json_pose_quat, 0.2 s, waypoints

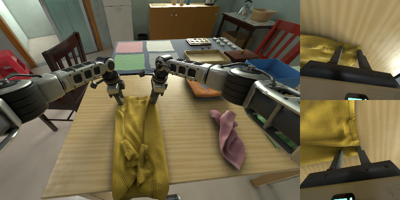R 571 -71 778, 0 21 -98, 100 -1 0, 44. L 582 100 777, 0 -14 -99, 100 -1 0, 46. Base. Head -6 46. Camera 120 -8 1233, 69 -7 -72, -10 -99 0
{"right": {"position": [0.571, -0.071, 0.778], "rotation": [0.074, -0.706, -0.700, -0.074], "gripper": 0.044}, "left": {"position": [0.582, 0.100, 0.777], "rotation": [0.049, 0.709, 0.702, -0.048], "gripper": 0.046}, "base": [0.000, 0.000, 0.000], "head": [-0.101, 0.798]}

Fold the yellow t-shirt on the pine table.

{"right": {"position": [0.571, -0.071, 0.776], "rotation": [0.075, -0.706, -0.700, -0.073], "gripper": 0.034}, "left": {"position": [0.582, 0.100, 0.775], "gripper": 0.036}}
